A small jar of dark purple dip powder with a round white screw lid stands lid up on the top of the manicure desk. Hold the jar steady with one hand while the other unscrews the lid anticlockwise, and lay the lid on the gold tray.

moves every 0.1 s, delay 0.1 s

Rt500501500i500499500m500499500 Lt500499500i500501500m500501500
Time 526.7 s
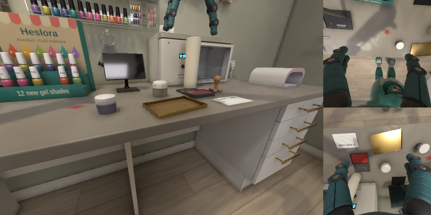C521 R521473341499600500408499462126t500425646i512574647m488574647e591428316 L421456318500600501592500539126t500575645i512426647m488426647e395416251

R496502499t500509500i500491500m500491500 L502503499499498499500t500491500i500509500m500509500
R489504497t500512500i500488500m500488500 L504509497499494496500t500488500i500512500m500512500
R478508495t500511500i500489500m500489500 L507517495498489493500t500489500i500511500m500511500
R467513492t500508499i500490499m500490499 L511525492497485491500t500492500i500511500m500511500
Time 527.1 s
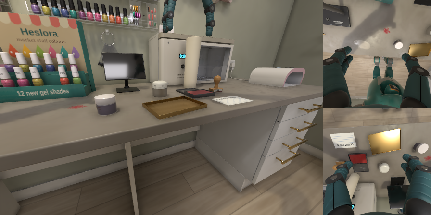C521 R516475340499600501408499462109t500436646i512562647m488562647e587428318 L423460317506600499588495547109t500564646i512437647m488437647e393418251

R459517490t500507500i500489500m500489500 L516533491496482490500t500493500i500511500m500511500
R454519488t500506500i500489500m500489500 L519537491496479488500t500494500i500511500m500511500
R452521486500501500500t500506500i500488500m500488500e459498512 L520540491496476485500t500494500i500511500m500511500e483515490
R452522486t500507500i500489500m500489500e457499510 L520542493495474484500t500494500i500504500m500504500
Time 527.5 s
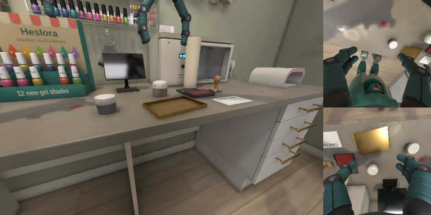C521 R497483335500600500407500462088t500444646i512549647m488549647e571427324 L432475313524597498568485572089t500556646i512450647m488450647e386425247

R454522486t500508500i500496500m500496500e459503509 L521542495495472483500t500493500i500504500m500504500
R458522487t500508500i500495500m500495500e460505507 L521542497495471483500t500492500i500504500m500504500
R462521488t500509500e463506505 L520540499494470482500t500501500i500502500m500502500
R466520488499501500500t500499500e466507503 L518537501494470482500t500492500i500510500m500510500
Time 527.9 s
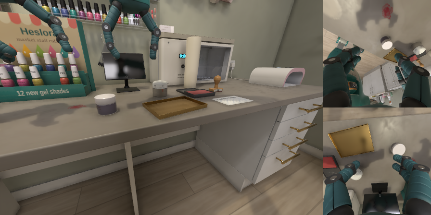C521 R478493329500600501407500463072t500453646i512542647m488542647e553429327 L441493312548588506526479594078t500549646i512454647m488454647e380433243

R471518489t500508499i500490499m500490499 L516532503495471483500t500497500i500502500m500502500
R475517491t500502500i500499500m500499500 L515529503495472483500
R480515493t500504500i500501500m500501500 L514525503495473484500t500497499i500501499m500501499
R484512494 L511521504496475485500t500499500i500498500m500498500
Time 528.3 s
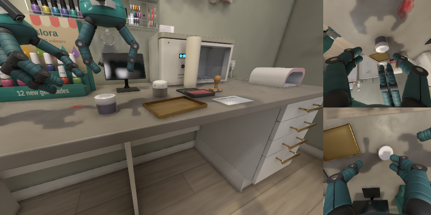C521 R465502327500600500406500466064t500457646i512539647m488539647e539434328 L446508317563575522482486597071t500545646i512458647m488458647e371442244

R488509495 L509517504497478487500
R491508496500501500500 L507513503497481489500t500501500
R494506497 L505509502497485491500i500499500m500499500
R496503498 L503506501498488493500
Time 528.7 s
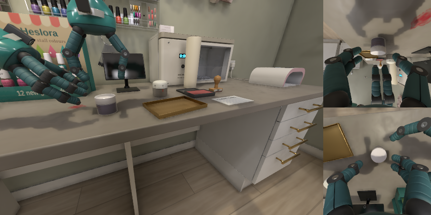C521 R460506325501600500406501466065t500458646i512540647m488540647e534436327 L449514318566565537454497589072t500545646i512456647m488456647e370445243

R498502499 L502504501499493496500
R499501499
hold
L500500500500500500500
hold
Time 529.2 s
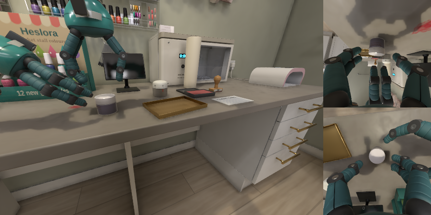C521 R462504322500600500407500464065t500458646i512541647m488541647e536434327 L452513316565563542446500584072t500545646i512456647m488456647e374443239

hold
L501501501
R500502501 L504504502
R500504501 L507509504
R500507501 L512514507
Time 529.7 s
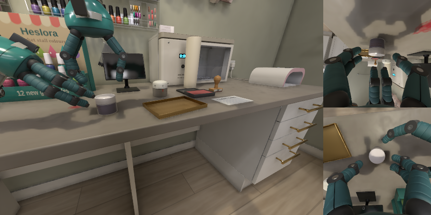C521 R460507325500600500406500466065t500458646i512541647m488541647e533437328 L451517320566563540448500585072t500545646i512456647m488456647e371446245

R500510501 L515517510
R500513501500500501500 L514516509
R500514501t500503500i500498500m500498500 L512513507t500497500i500503500m500503500
R500514501t500505500i500496500m500496500 L508508505t500495500i500504500m500504500
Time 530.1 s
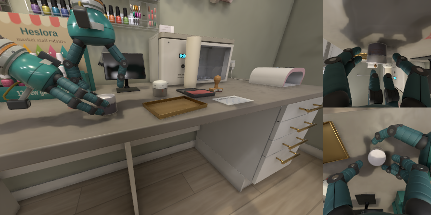C521 R462510323500600500407500464065t500458646i512540647m488540647e536437328 L460521321565563542446500584071t500545646i512457647m488457647e379446250

R500513500t500503500i500498500m500498500 L504504503500500499500t500497500i500503500m500503500
R500511500t500506499i500495499m500495499 Lt500495500i500505500m500505500
R500508500t500504500i500496500m500496500 L500500500t500495500i500505500m500505500
R500505500t500505500i500495500m500495500 Li500505500m500505500
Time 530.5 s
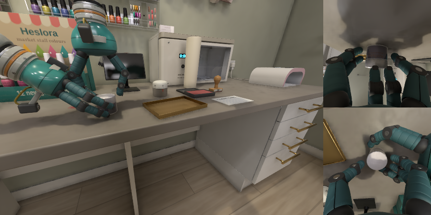C521 R460517326500600500406500466054t500464645i512536646m488536646e533442329 L458525324567563540448500585061t500539646i512462647m488462647e375450255

R500503500t500505500i500495500m500495500 Lt500495500i500505500m500505500
Rt500505500i500495500m500495500 Lt500495500i500505500m500505500
Rt500505500i500495500m500495500 Lt500495500i500505500m500505500
Rt500499500i500500501m500495500 Lt500495500i500505500m500505500
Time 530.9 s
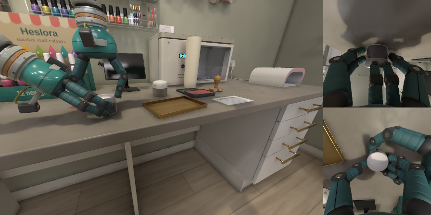C521 R462516323500600500407500464046t500468646i512532646m488531646e535440328 L461522322566563542446500584050t500534646i512467647m488467647e379447251

Rt500505499i500497500m500497500 Lt500495500i500506500m500506500
Rt500515496i500489498m500490498 Lt500499500i500506500m500501500
Rt500525492i500482495m500484496 Lt500494499i500504499m500505499
Rt500526491i500481495m500482495 Lt500484495i500511497m500512497
Rt500526491i500479494m500480494 Lt500475491i500518494m500519494
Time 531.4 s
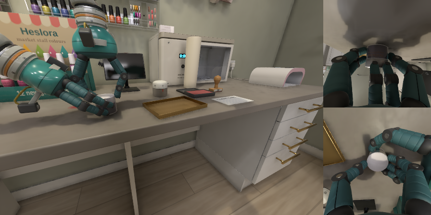C521 R462516323500600500407500464042t500471645i512531647m488530646e535440328 L461522322566563542446500584044t500531646i512470647m488470647e379447251

R500500499500499500500 Lt500474491i500519494m500520494
R500500500500492500500 Lt500474491i500520494m500521494
R500500500500483500500
R500500500500467500500
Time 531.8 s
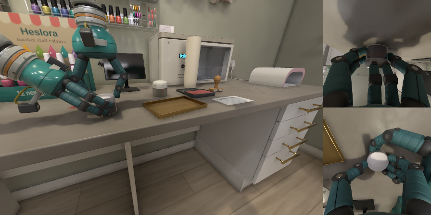C521 R462516323500600500410500457042t500471645i512531647m488529646e535440329 L461522322566563542446500584043t500530645i512470646m488470647e379447251

R501500500500453500500e501503501
R501500500500446500500
R501500500500445500500
R501500500499444500500 L499501500500500500500
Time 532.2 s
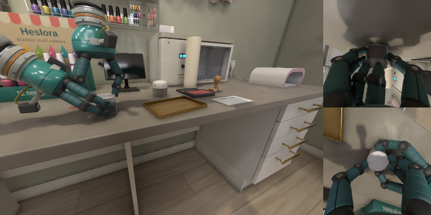C521 R462515323500600500457500410041t500471645i512531647m488529646e535443329 L461522322566562542446500584043t500529645i512470646m488469647e380446251

R502500500500444500500
R502500500500444501500 L499500500
R502500500501444500500
R502500501501445500500e501504501
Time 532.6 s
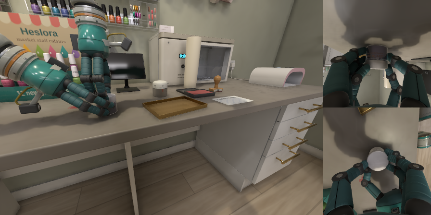C521 R462515323499600499537499407041t500471645i512531647m488528646e536447330 L461522322565562543445499584043t500529645i512470646m488469647e380446252

R501500501500444500500
R501500501500444500500
R501500502500445501500e502503501
R502500502500445501500
